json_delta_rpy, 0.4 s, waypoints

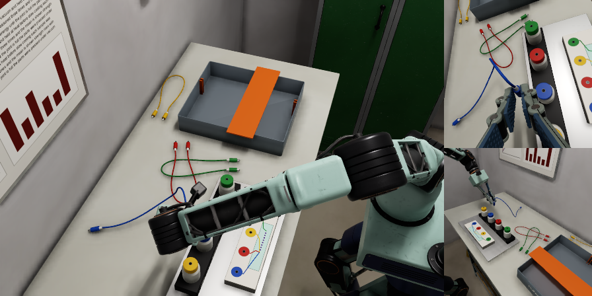R 504 216 179, 19 -59 -79, -98 -12 -14, 12. Base. Camera 223 763 1105, 22 -63 -74, -94 -33 0

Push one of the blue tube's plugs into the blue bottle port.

{"arm": {"position": {"x": -41.9, "y": -5.7, "z": -25.1}, "rotation": {"roll": -8.5, "pitch": 2.8, "yaw": 0.1}, "grip": 0.00}, "base": {"forward": -0.1, "left": 0.0, "turn_left": 0.0}}
